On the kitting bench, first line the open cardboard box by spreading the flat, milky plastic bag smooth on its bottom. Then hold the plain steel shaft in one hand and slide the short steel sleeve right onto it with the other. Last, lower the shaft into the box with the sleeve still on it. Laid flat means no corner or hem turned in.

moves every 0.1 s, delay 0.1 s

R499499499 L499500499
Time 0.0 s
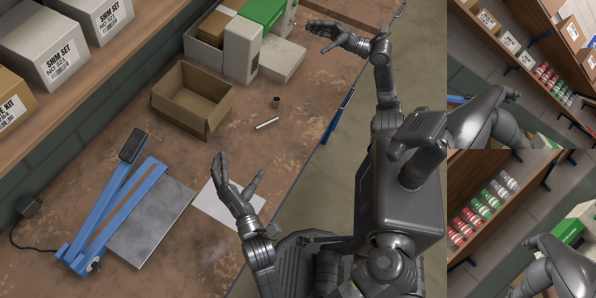C557 R582720503405501470470483594096t515488623i521606624m504606625r487607622l472604602e666795480 L514713378526497596590537476096t515512623i521394624m504394625r487393622l472396602e548784281

Rm500498500
Ri498500500m500481499r500489501l500498501
Ri496500500m500456485r500458494l502476507
Ri495500500m502444462r502436467l506446496
Rm502457456r503447447l507438468
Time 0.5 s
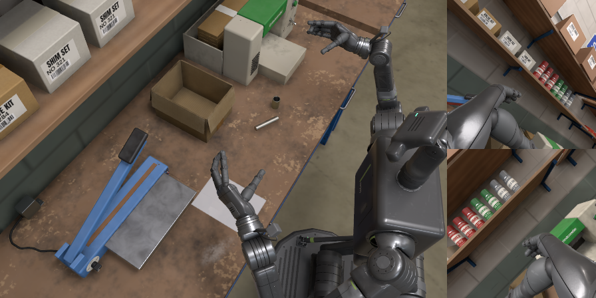C557 R582720503405501470470483594081t515488623i518606624m504563611r488565615l474579609e666795480 L514713378526497596590537476096t515512623i521394624m504394625r487393622l472396602e548784281

Ri498500500m502481467r502475452l504460454
Rm501495486
Rm500498493l501500485
Ri499499500m500500495r500500498l501500494
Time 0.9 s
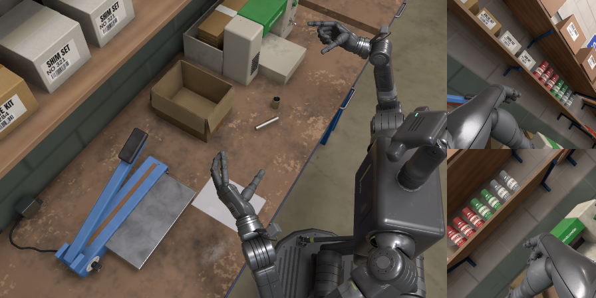C557 R582720503405501470470483594072t515488623i516605624m506543578r490540567l478539564e666795480 L514713378526497596590537476096t515512623i521394624m504394625r487393622l472396602e548784281

R497500497t500505501i499496501l501500496 L499500498500500501500
R494502495500498499500 L498500496499501502500
R489505490500496499500t500505501i500496501 L497502493498502504500
R484508485500495498500t500505501i500494501r500500499 L496503491497502506500
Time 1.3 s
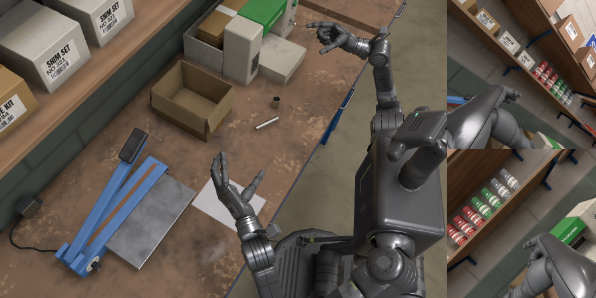C557 R580721502406501467467483593065t515493624i515601625m506544574r490540567l479539560e666795480 L514714376528500596588540475096t515512623i521394624m504394625r487393622l472396602e549784280

R478511480500493498500t500502500i500498500 L496504488495503508500
R473513475500491497500 L495504485494504511500
R468516471500489496500i500502500 L494505483493505513500
R464518468500488496500 L494506481493506514500
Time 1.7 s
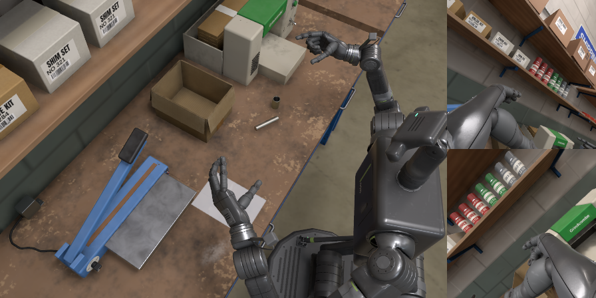C557 R570727492410505456456485588062t515495624i515599625m506544574r490540566l479539560e665795481 L512716371532512594580550467096t515512623i521394624m504394625r487393622l472396602e549784279

R461520466499487496500 L494506479492506515500
R461520465499487496500 L494507479492506516500
R461521464500487496500e491487515 L495507480491506517500
R462520465500488496500 L495507480491506516500
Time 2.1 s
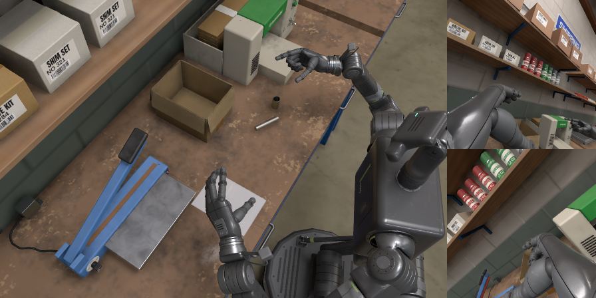C557 R554735477420509440439488579062t515495624i515599625m506544574r490540566l479539560e661792486 L510720363535530589564561454096t515512623i521394624m504394625r487393622l472396602e548782280

R462520466500488496500 L495506480492506516500
R462520466500487495500 L495506479492506516500
R464520465501488495500 L495507480492506516500
R467520465503490494500 L496506480491506516500
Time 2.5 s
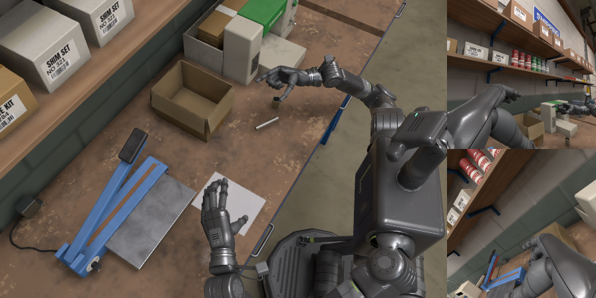C557 R539744462433514427426493567062t515495624i515599625m506544574r490540566l479539560e653784495 L508723354534547581545568442096t515512623i521394624m504394625r487393622l472396602e545778280

R472519465505492494500 L496507480491506515500
R477518466507493493500 L496506480491506515500
R483517465509495492500 L496507480492506516500
R488516466512498491500 L497506480492506516500
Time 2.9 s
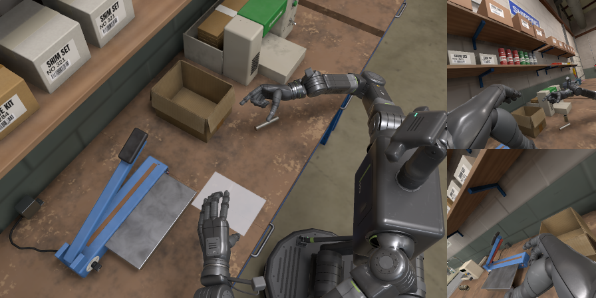C557 R529753447443527422418495558062t515495624i515599625m506544574r490540566l479539560e641776501 L506727346528564572523568431096t515512623i521394624m504394625r487393622l472396602e543773279

R492516465515499490500 L497507480492506515500
R495516465516500489500 L497506481491506515500
R497516464517500489500 L497506482492506515500
R497516464517500490500 L498506483492505514500
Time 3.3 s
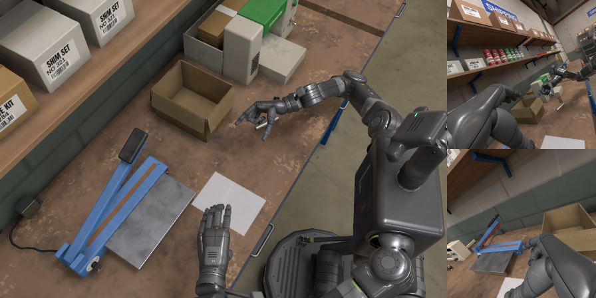C557 R527761433449551430417495556062t515495624i515599625m506544574r490540566l479539560e621778500 L504731337518576562503563422096t515512623i521394624m504394625r487393622l472396602e541768278

R497517464517500490500 L499505486494504512500
R497517463517501489500 L499504488495504509500
R497517463517501489500 L500503491496503507500
R496517464517500489500 L500502494497502505500
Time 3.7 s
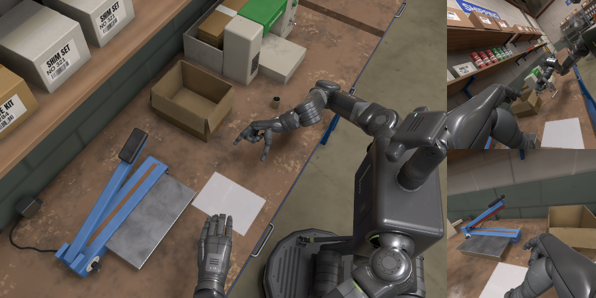C557 R525769419458573446417494555062t515495624i515599625m506544574r490540566l479539560e596780490 L503733332510583555490556418096t515512623i521394624m504394625r487393622l472396602e541765277

R497517464516500489500
R497517464517500489500 L501499499499500501500
R498518464517500490500e454483462
R499519465516500490500e459474467
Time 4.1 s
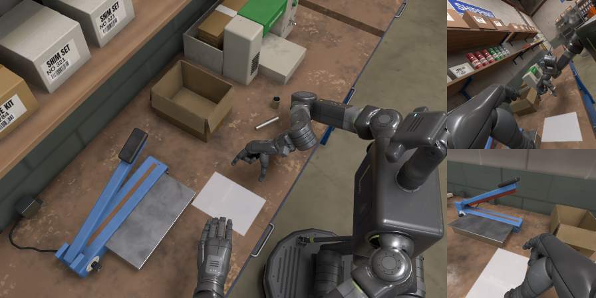C557 R523778404471589465416494554062t515495624i515599625m506544574r490540566l479539560e575777474 L503734331508584554488554417096t515512623i521394624m504394625r487393622l472396602e541764277

R500523468515500490500e466472470 L502498501
R501527471514499489500e472473472
R503530476512498490500e479476476
R505531480510498491500e483478479
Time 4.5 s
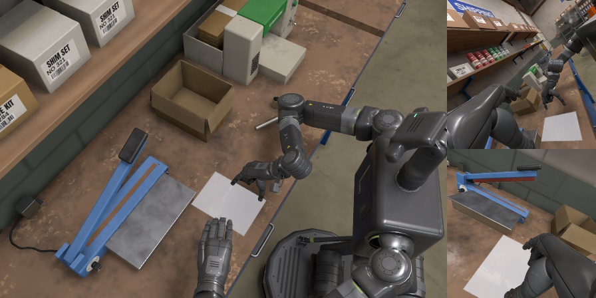C557 R524789392485598484414495551062t515495624i515599625m506544574r490540566l479539560e562766462 L503734331508584554488554417096t515512623i521394624m504394625r487393622l472396602e541764277

R506528485508498492500e488484485
R506525490506498494500e491486488
R505520494504498495500e495492494
R505515497e497494496
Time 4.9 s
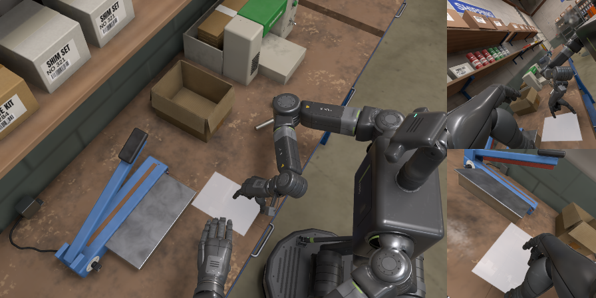C557 R526801388495600493413499549062t515495624i515599625m506544574r490540566l479539560e559760457 L503734331508584554488554417096t515512623i521394624m504394625r487393622l472396602e541764277

R503508499501499498500e498496498
hold
hold
hold
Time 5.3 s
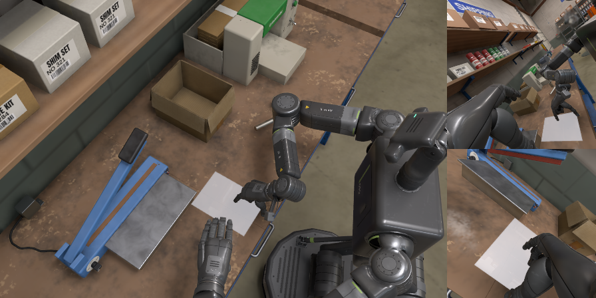C557 R527803387497600494412500548062t515495624i515599625m506544574r490540566l479539560e558759457 L503734331508584554488554417096t515512623i521394624m504394625r487393622l472396602e541764277

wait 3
R502498501 L503498502
hold
R502498501
hold
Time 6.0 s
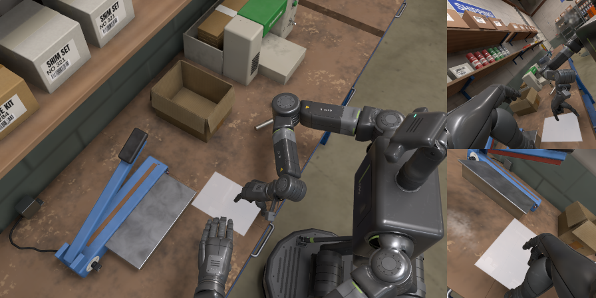C557 R527803387497600494412500548062t515495624i515599625m506544574r490540566l479539560e558759457 L503733331508584554488554417096t515512623i521394624m504394625r487393622l472396602e541764277

hold
R501505502499500499500e501499502
R502512502498500497500e502500505
R503519503497501495500e502499506
R503523503496501495500e503504506
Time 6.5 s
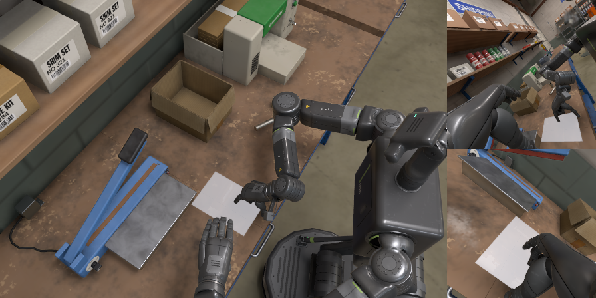C557 R527807388501600492413505548062t515495624i515599625m506544574r490540566l479539560e559759458 L503733331508584554488554417096t515512623i521394624m504394625r487393622l472396602e541764277

R502520503497500496500
R502514502
R501509501
R501505501
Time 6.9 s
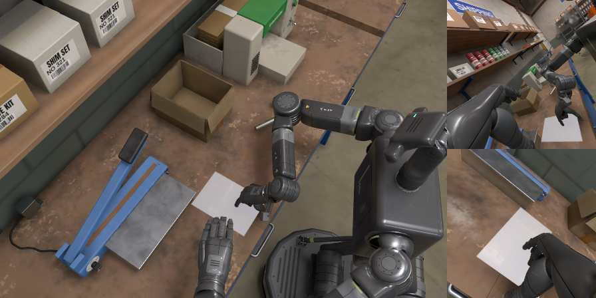C557 R528814388504599489413509548062t515495624i515599625m506544574r490540566l479539560e560761460 L503733331508584554488554417096t515512623i521394624m504394625r487393622l472396602e541764277

R501503501
hold
R501502501
hold
R502502500
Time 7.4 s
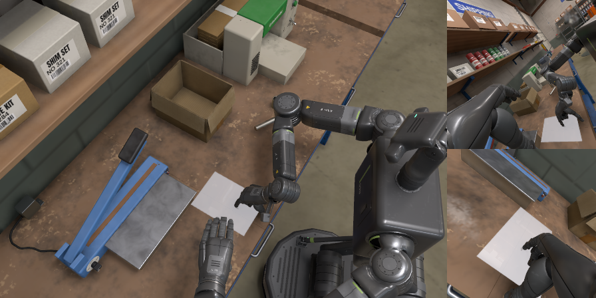C557 R528814388503599490413508548062t515495624i515599625m506544574r490540566l479539560e560761460 L503733331508584554488554417096t515512623i521394624m504394625r487393622l472396602e541764277

R505502499
R509502496i501499500
R514502493500500500500
R519501490i501496501
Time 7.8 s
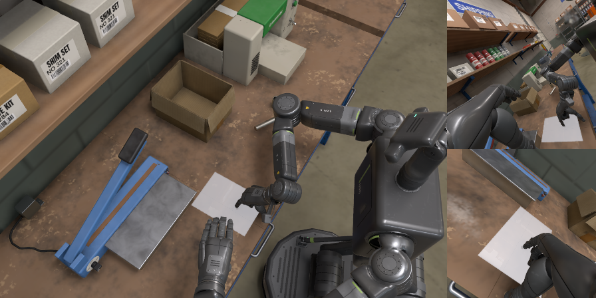C557 R530814387503599490413507549063t515495624i515602625m506544574r490540566l479539560e559762458 L503733331508584554488554417096t515512623i521394624m504394625r487393622l472396602e541764277

R521501489500500500500i501496501
R520501489501500500500e496502487
R519502489501500502500i500496501e494496484
R518502490502500504500i500496501e491488481
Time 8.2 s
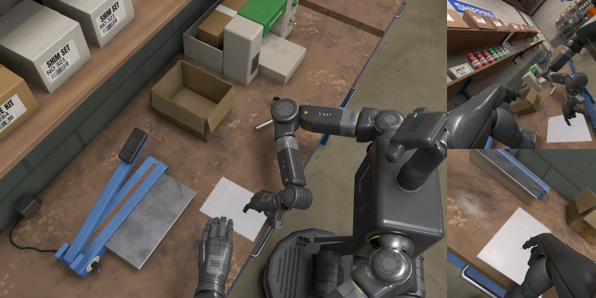C557 R537815382500600491413504549062t515495624i516600625m506544574r490540566l479539560e558763453 L503733331508584554488554417096t515512623i521394624m504394625r487393622l472396602e541764277

R517505491505500508500e489487475
R515507492507500512500i500496501e489487469
R513509493509500515500e492496463
R512510494509500516500e493495459
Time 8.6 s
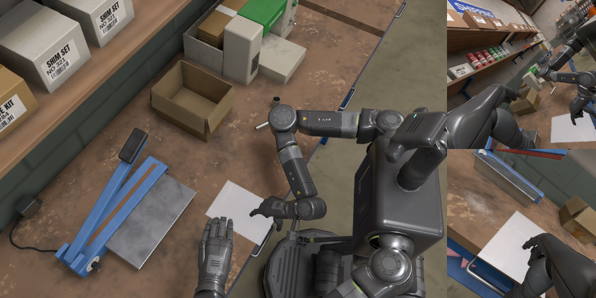C557 R542817379484599501414486548062t515495624i516599625m506544574r490540566l479539560e553758441 L503733331508584554488554417096t515512623i521394624m504394625r487393622l472396602e541764277

R512510494509500516500e492481449
R511510495509500516500i500496501e494468440
R508508496507500513500i499495501e499471444
R506505498505500509500e503480457
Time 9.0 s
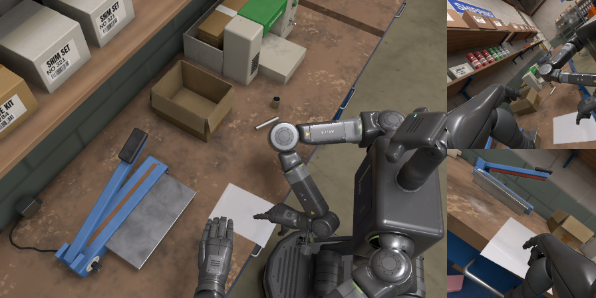C557 R545821377462592512420461545063t515495624i515601625m506544574r490540566l479539560e551749419 L503733331508584554488554417096t515512623i521394624m504394625r487393622l472396602e541764277

R504503500503500505500i500494501e502490477
R502501501i500494502e502496489
Re500499498
hold
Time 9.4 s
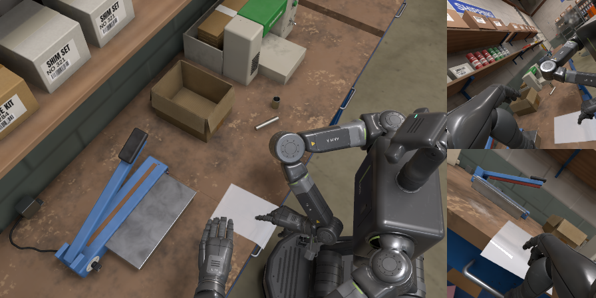C557 R545821377458589515422455544062t515495624i515600625m506544574r490540566l479539560e552746413 L503733331508584554488554417096t515512623i521394624m504394625r487393622l472396602e541764277

Ri500494501
hold
hold
R498500502
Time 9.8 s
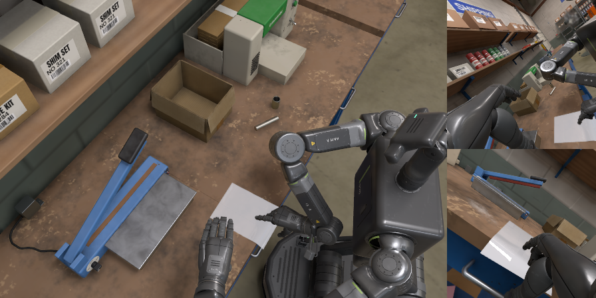C557 R545821377458589515422455544062t515495624i515599625m506544574r490540566l479539560e552746413 L503733331508584554488554417096t515512623i521394624m504394625r487393622l472396602e541764277

R495499504e498503512
R490499507e498505517
R486499509i501496501e498507521
R485498509e498506522
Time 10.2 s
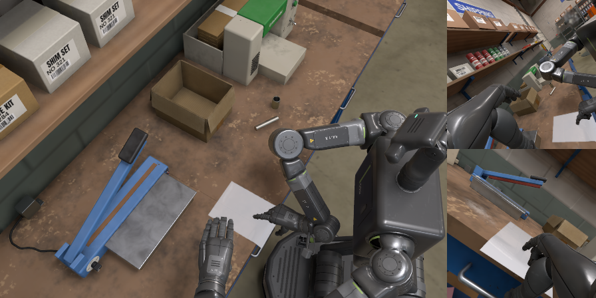C557 R541821379458589515422456544061t515495624i515597626m506544574r490540566l479539560e551747418 L503733331508584554488554417096t515512623i521394624m504394625r487393622l472396602e541764277

R486498508t500504500i501497500e499508521
R492497505t500506500i500497499e499506516
R497496502t500506500e500504509
R501496500t500506500i500497499e500501502
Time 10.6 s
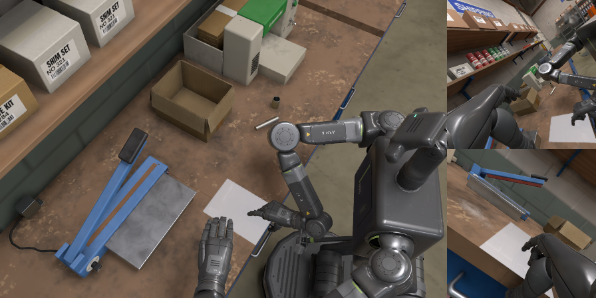C557 R537820381459590515421456544054t515500624i515593625m506544574r490540566l479539560e551750425 L503733331508584554488554417096t515512623i521394624m504394625r487393622l472396602e541764277

R503496500t500506500i500495500e500497498
R504496500t500506500i500494500e500497496
R503496499t500506500i500493500e499495498
R503496499499500499500t500505500i500494500e500495497
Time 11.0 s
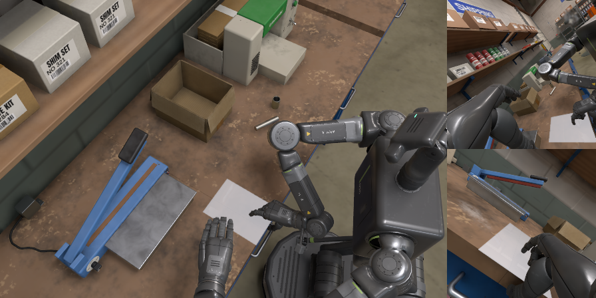C557 R538819381458590515421456544044t515507624i515587625m506544574r490540566l479539560e551749424 L503733331508584554488554417096t515512623i521394624m504394625r487393622l472396602e541764277

R503496499t500505500i500494500e500495497
R503496499t500505500i500494500e500496497
R503496499t500504500i500495500e500497496
R503496500t500504500i500495500e500496496
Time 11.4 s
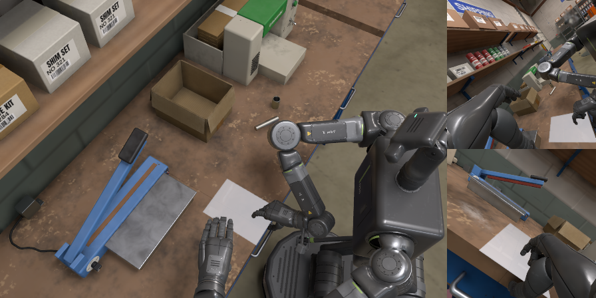C557 R539817380459590514421457544035t515512624i515579625m506544574r490540566l479539560e551747423 L503733331508584554488554417096t515512623i521394624m504394625r487393622l472396602e541764277

R504496500t500504500i500495500e500496496
R503496499i500495500e500496496
R503496499t500504500i500496500e500496497
R503496499t500504500i500496500e500496497
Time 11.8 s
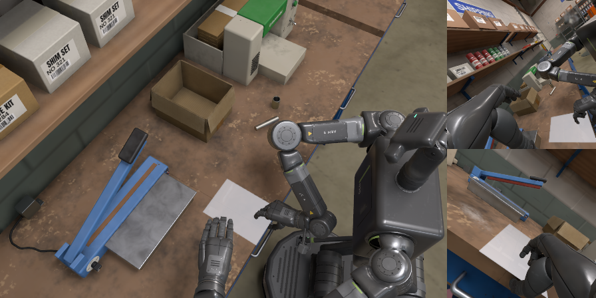C557 R540816379459590514421457544028t515516624i515574625m506544574r490540566l479539560e551745422 L503733331508584554488554417096t515512623i521394624m504394625r487393622l472396602e541764277

R503496499t500504500i500496500e500497497
R503497499500500499500t500504500i500496500e500497497
R503496500t500504500i500496500e500496498
R504496500t500504500i500496500e500496497
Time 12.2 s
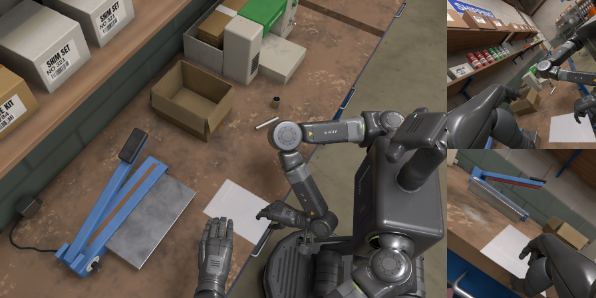C557 R540815379460591514421458544021t515521624i516570625m506544574r490540566l479539560e551744421 L503733331508584554488554417096t515512623i521394624m504394625r487393622l472396602e541764277

R504497500t499504500i499496500e500497497
R503499499t499504500i499496500e500499497
R503499499t500504500i500496500e500499497
R503500499t500504500i500495500e500499496
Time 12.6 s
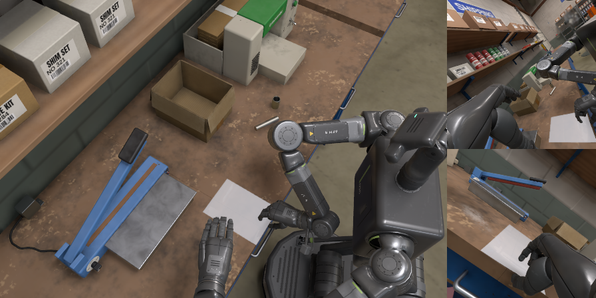C557 R541815378460591514421458544015t515525624i515566625m506544574r490540566l479539560e551743420 L503733331508584554488554417096t515512623i521394624m504394625r487393622l472396602e541764277

R503499499t500504500i500495500e500499497
R504500499t500504500i500495500e500501497
R504500499499500500500t500504500i501495500e500500497
R504500500t500504500i501495500e500499497
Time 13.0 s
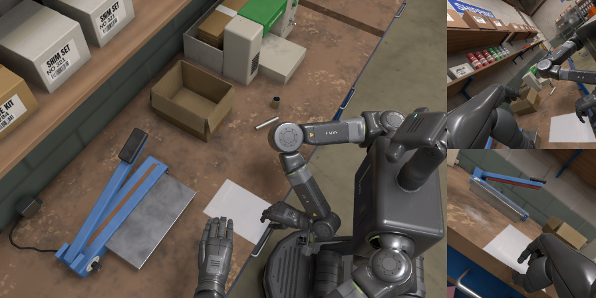C557 R542815378460591514421458544007t515530624i516560626m506544574r490540566l479539560e551743419 L503733331508584554488554417096t515512623i521394624m504394625r487393622l472396602e541764277

R503499500t500504500i501495500
R503499499500500499500t500504500i500495500
R503500499t500504500i500495500
R503500499t500504500i500495500
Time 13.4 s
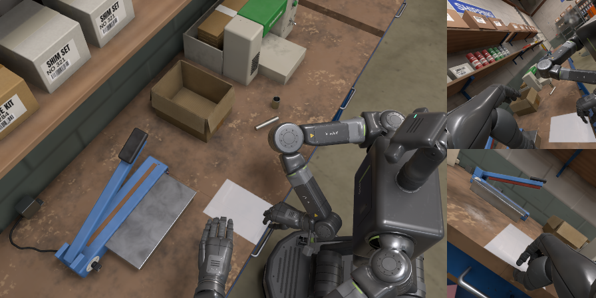C557 R543815377461591514420459544000t515535624i516554626m506544574r490540566l479539560e551743418 L503733331508584554488554417096t515512623i521394624m504394625r487393622l472396602e541764277

R503500500t500505500
R503500500t500505500e501499495
R504499499t500505500i501497499e500497496
R503499499t500506500i501496499e500498497
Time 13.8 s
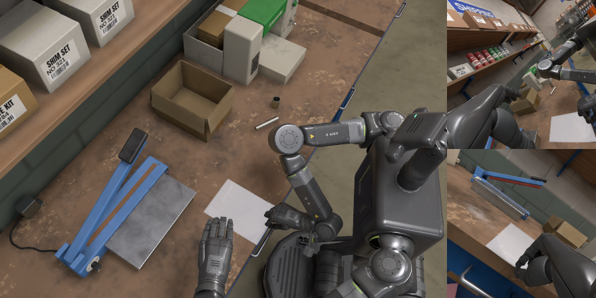C557 R544815376461591514420459544000t515538625i517551625m506544574r490540566l479539560e551743417 L503733331508584554488554417096t515512623i521394624m504394625r487393622l472396602e541764277

Rt500507499e500499498
Rt500507499i500498499
Rt501508497i501493497m500500499l500500499
Rt501509497i501491497m500500497r500500497l501500497
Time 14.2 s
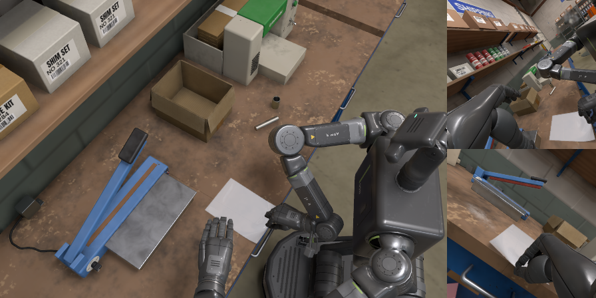C557 R544815376461591514420459544000t515539626i517550625m506544574r490540566l479539559e551742417 L503733331508584554488554417096t515512623i521394624m504394625r487393622l472396602e541764277

R502499501t501510497
Rm500500497r500500497
Rm500500497r500500497l500500498
Rm500500497
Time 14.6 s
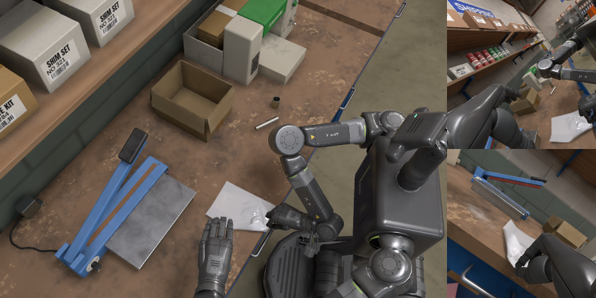C557 R545815376461591514420459544000t515538626i517549625m506544570r490540562l479539556e551743416 L503733331508584554488554417096t515512623i521394624m504394625r487393622l472396602e541764277

Rm500500497r500501498l500501498
hold
Rm500500498r500501499l500501499
Rr500501499l500501499
hold
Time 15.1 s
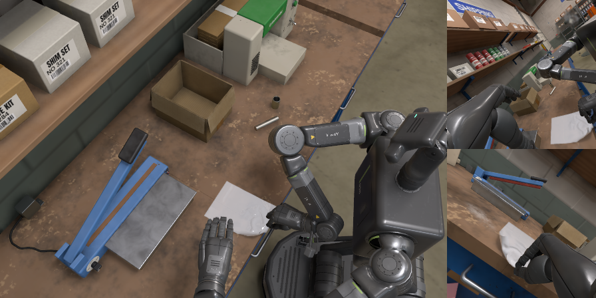C557 R545815376461591514420459544000t515538626i517549625m506544567r490540560l478540554e551743416 L503733331508584554488554417096t515512623i521394624m504394625r487393622l472396602e541764277

Rr500501499
hold
hold
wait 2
R500497501499500499500
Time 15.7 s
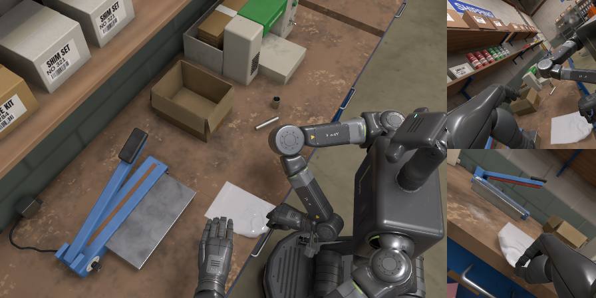C557 R545815376461591514420459544000t515538626i517549625m506544566r490541559l478541554e551743416 L503733331508584554488554417096t515512623i521394624m504394625r487393622l472396602e541764277

R499495501498501498500e499500508
R498492503497502496500e498500516
R497489504497503494500e498500520
R495485504496503492500e498501527
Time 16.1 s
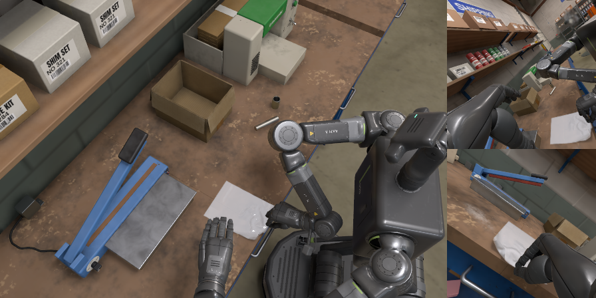C557 R544813377467594511419465548000t515538626i517549625m506544566r490541559l478541554e551742422 L503733331508584554488554417096t515512623i521394624m504394625r487393622l472396602e541764277

R494483504495503492500e499504530
R493482506494503492500e501506530
R493481507494502492500e502504530
R491480507495501491500e502491528
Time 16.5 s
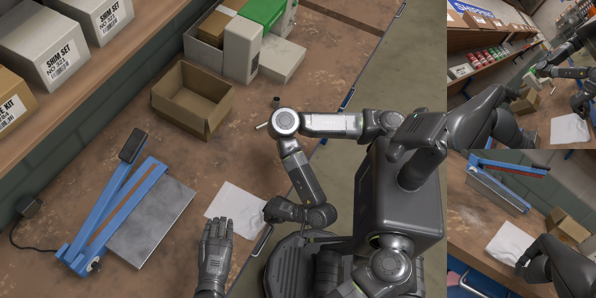C557 R541806379479598505418479553000t515539626i517549625m506544566r490541559l478541554e551744435 L503733331508584554488554417096t515512623i521394624m504394625r487393622l472396602e541764277

R490480507495500492500e503478522
R490481507495500493500e504471519
R493484506496500494500e504478516 Le501499498
R495488505497500496500
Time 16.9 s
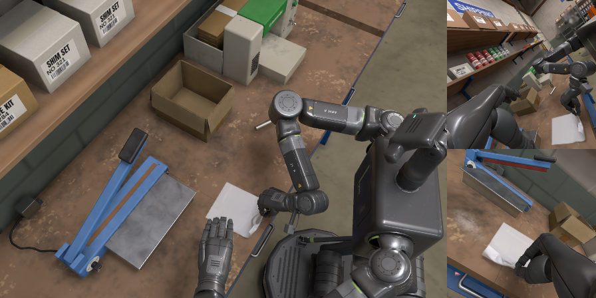C557 R537799381489599498416492554000t515539626i517549625m506544566r490541559l478541554e553735443 L503733331508584554488554417096t515512623i521394624m504394625r487393622l472396602e541764277

R497491504498500497500
hold
R500498501
hold
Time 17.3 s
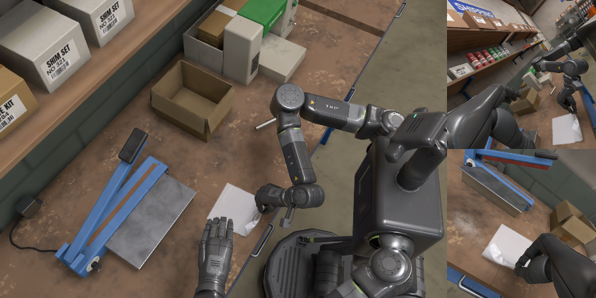C557 R536797382492600496416495554000t515539626i517549625m506544566r490541559l478541554e554734446 L503733331508584554488554417096t515512623i521394624m504394625r487393622l472396602e541764276

hold
hold
R500497502
R499494503
R497490504
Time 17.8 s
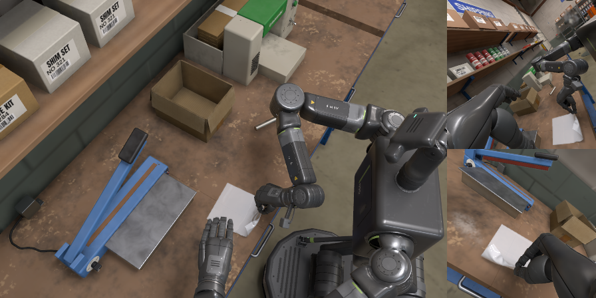C557 R536796382492600497416495554000t515539626i517549625m506544566r490541559l478541554e554733446 L503733331508584554488554417096t515512623i521394624m504394625r487393622l472396602e541764276

R496487504500500499500e504485503
R493483505e505475506
R491480507499500499500e507475507
R490478509
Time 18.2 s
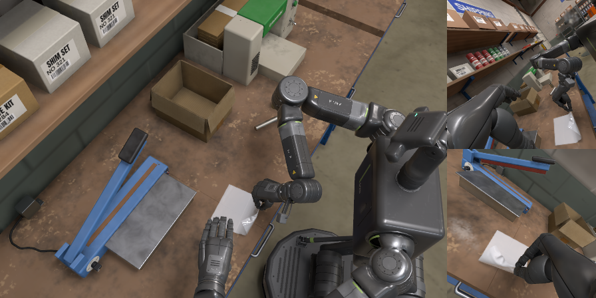C557 R533790384493600496416496554000t515539626i517549625m506544566r490541559l478541554e556725449 L503734331508584554488554417096t515512623i521394624m504394625r487393622l472396602e541764276

R487474510499500499500
R486475511
R485476511
R484477511
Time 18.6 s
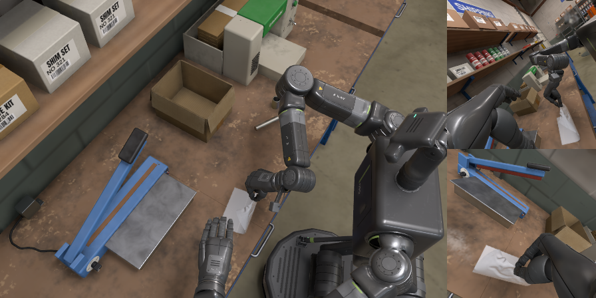C557 R527780388494600495416498554000t514539626i517549625m506544566r490541559l478541554e559721454 L503733331508584554488554417096t515512623i521394624m504394625r487393622l472396602e541764276

R483477512
R483478513
R483478513
R482479513
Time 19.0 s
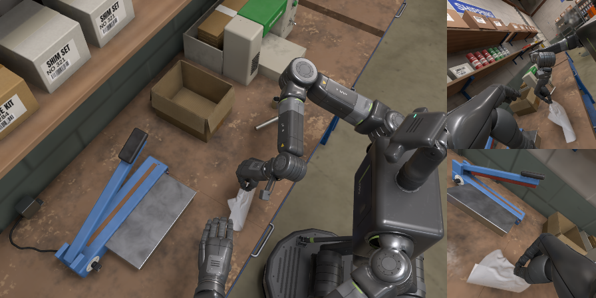C557 R519771393495600495416498554000t514539626i517549625m506544566r490541559l478541554e561718458 L503733331508584554488554417096t515512623i521394624m504394625r487393622l472396602e541764276

R482480513
R482480514
R482479515e506491505
R484478516
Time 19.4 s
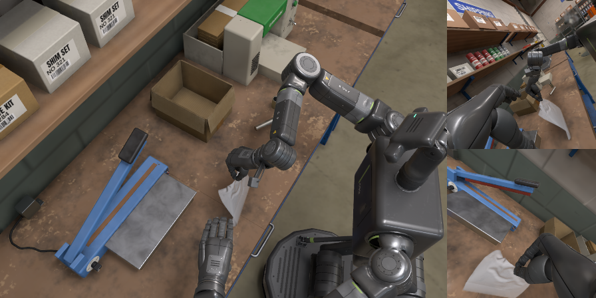C557 R511763398494600495416498554000t515539626i517549625m506544566r490541559l478541554e564715461 L503733331508584554488554417096t515512623i521394624m504394625r487393622l472396602e541764276

R486478517
R488477520
R490476522
R492474523
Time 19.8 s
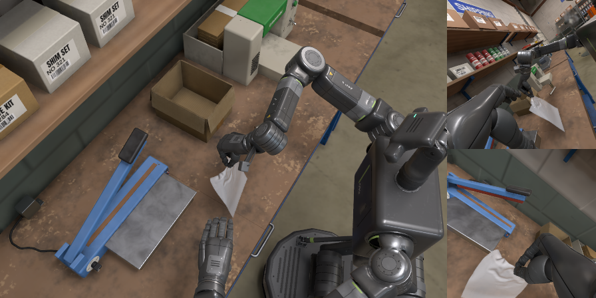C557 R505754406494600495416498554000t514539626i517549625m506544566r490541559l478541554e567712465 L503733331508584554488554417096t515512623i521394624m504394625r487393622l472396602e541764276

R493473524
R494473525
R496475524
R498483516e507492505
